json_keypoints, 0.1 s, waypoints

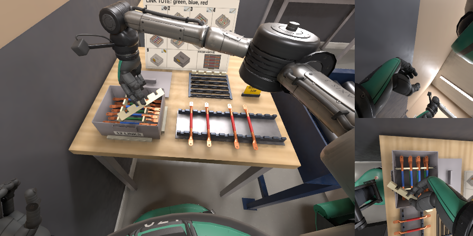R 451 40 128, -54 -37 -75, 58 48 -66, 2, tips 15 38 124, 24 54 125, 6 54 125, -10 43 56, -21 40 52. L 205 245 193, 65 -45 61, -16 -87 -46, 21, tips 15 -29 124, 21 -64 126, 4 -65 125, -12 -65 122, -28 -67 110. Base. Head -10 49. Camera 114 -13 481, 58 -11 -81, -17 -99 2
{"right": {"points": [516.4, 85.2, 218.0, 444.8, 35.2, 135.1, 457.3, 45.7, 120.8], "thumb": [15.0, 37.7, 124.0], "index": [23.7, 54.4, 125.0], "middle": [5.5, 54.4, 124.5], "ring": [-10.0, 43.3, 56.0], "little": [-21.0, 40.1, 52.0]}, "left": {"points": [127.1, 298.8, 118.9, 201.6, 227.2, 183.2, 208.3, 262.8, 202.1], "thumb": [15.1, -28.9, 124.3], "index": [21.0, -64.5, 125.6], "middle": [4.1, -65.0, 125.4], "ring": [-12.4, -65.3, 121.7], "little": [-27.8, -67.4, 109.6]}, "base": [0.0, 0.0, 0.000], "head": [-0.168, 0.850]}

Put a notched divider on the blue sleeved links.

{"right": {"points": [500.5, 72.7, 241.4, 453.3, 32.0, 138.3, 464.5, 46.1, 129.6], "thumb": [16.9, 51.0, 119.7], "index": [23.0, 49.6, 123.7], "middle": [5.8, 50.1, 122.5], "ring": [-10.2, 43.5, 55.5], "little": [-20.9, 40.2, 52.6]}, "left": {"points": [126.3, 298.1, 119.0, 200.8, 226.4, 183.2, 207.5, 262.1, 202.2], "thumb": [15.2, -29.0, 124.4], "little": [-27.8, -67.3, 109.6]}, "base": [0.1, 0.4, 0.000], "head": [-0.164, 0.845]}
